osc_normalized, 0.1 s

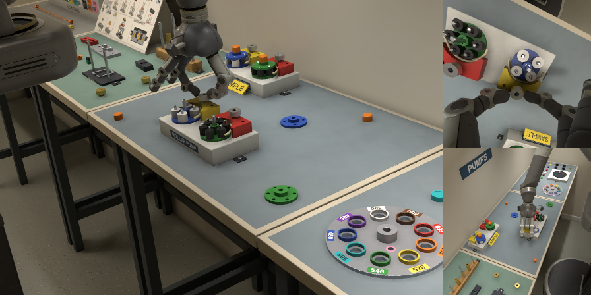R 479 72 81, 0 0 -100, -34 94 0, 26, tips 0 -26 158, 30 125 157, 0 23 160, -30 124 157. Base. Camera -175 -1113 602, 45 78 -44, 84 -54 -10

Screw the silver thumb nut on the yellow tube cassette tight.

[-0.002, 0.001, 0.000, 0.000, -0.001, 0.356, 0.65, 0.000, 0.000, 0.000, 0.000, 0.000, 0.000, 0.000, 0.000, 0.000, 0.000, 0.000, 0.000, 0.000, 0.000, 0.000]
